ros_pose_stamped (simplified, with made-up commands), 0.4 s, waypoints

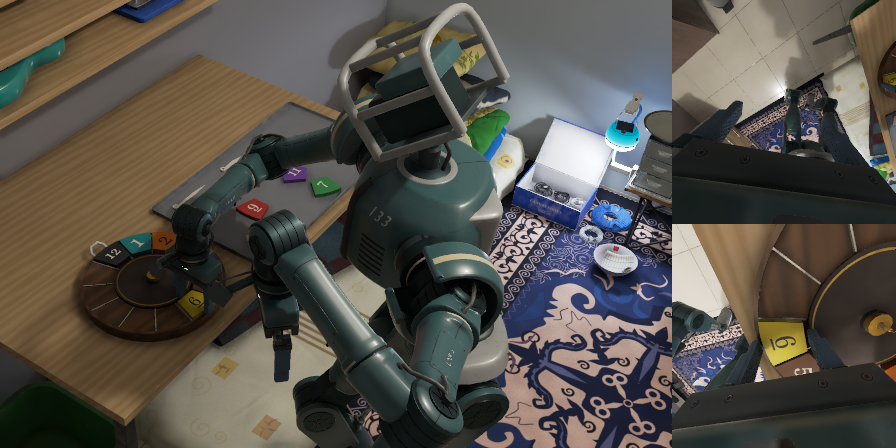R 415 -186 42, 1 0 -100, 68 -73 1, 64. L 329 259 387, 0 0 -100, 0 -100 0, 110. Base. Camera 495 1154 1412, -20 -73 -65, -98 21 6
right_pose: {position: {x: 0.4149, y: -0.1858, z: 0.0418}, orientation: {x: 0.931, y: 0.365, z: 0.004, w: 0.004}}
right_gripper: {position: 0.0637}
left_pose: {position: {x: 0.3292, y: 0.2594, z: 0.3873}, orientation: {x: 1.000, y: 0.000, z: 0.000, w: 0.000}}
left_gripper: {position: 0.1100}
base: {forward: 0.0000, left: 0.0000, turn_left: 0.000}

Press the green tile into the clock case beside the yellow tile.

right_pose: {position: {x: 0.4052, y: -0.2093, z: 0.0604}, orientation: {x: 0.935, y: 0.353, z: 0.003, w: 0.003}}
left_pose: {position: {x: 0.3291, y: 0.2594, z: 0.3870}, orientation: {x: 1.000, y: 0.000, z: 0.000, w: 0.000}}
base: {forward: 0.0000, left: -0.0001, turn_left: 0.000}
